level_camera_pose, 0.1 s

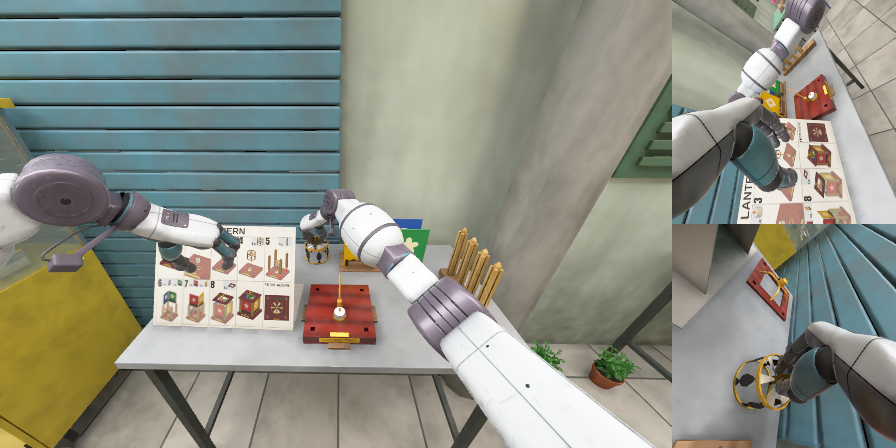R -79 495 776, 12 91 40, -96 0 28, 7, tips 22 45 153, 34 72 154, 9 72 154. L -287 317 400, -14 92 37, -93 0 -36, 50, tips 21 -23 153, 34 -93 155, 9 -94 155. Base. Head 0 29. Camera 588, 0 48 88, 100 0 0
R480624444512591540404500528007t500500500i500500500m500500500 L428579350486592537407500464050t500500500i500500500m500500500 B500500500 E500500

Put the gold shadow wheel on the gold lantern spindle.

R480622444512591540404501528000t501512497i499495498m500494497 L428579350486592537407500464051t500501500
